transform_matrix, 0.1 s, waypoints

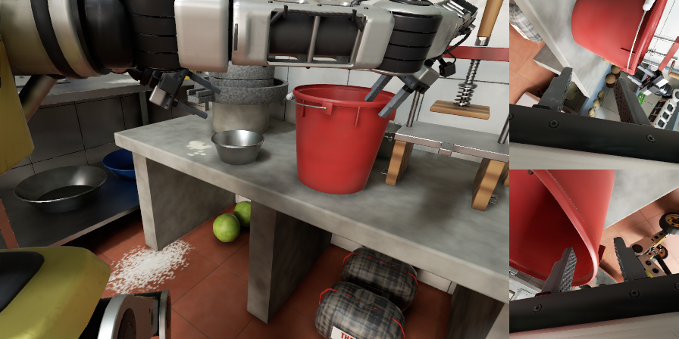R 279 -665 259, 31 38 -87, -90 -17 -39, 51. L 351 -275 249, 7 -87 -48, 1 -48 88, 56. Camera -351 -269 395, 90 -16 -42, -16 -99 3
right matrix: 0.301 -0.903 0.307 0.279 -0.909 -0.174 0.378 -0.665 -0.288 -0.393 -0.873 0.259; gripper: 0.051
left matrix: 0.997 0.007 0.071 0.351 0.066 -0.482 -0.874 -0.275 0.028 0.876 -0.481 0.249; gripper: 0.056

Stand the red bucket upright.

right matrix: 0.299 -0.904 0.307 0.264 -0.909 -0.171 0.380 -0.683 -0.291 -0.392 -0.873 0.301
left matrix: 0.997 0.005 0.074 0.351 0.067 -0.473 -0.879 -0.274 0.031 0.881 -0.472 0.249
